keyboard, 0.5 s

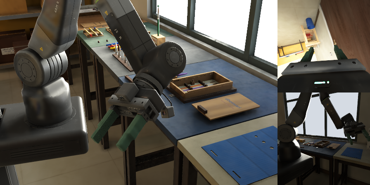R -64 350 502, -53 45 -71, 70 -24 -67, 70. Base. Camera 617, -1 44 90, 100 2 0

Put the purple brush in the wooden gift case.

> d118 f5 w74 k1 l15 x46
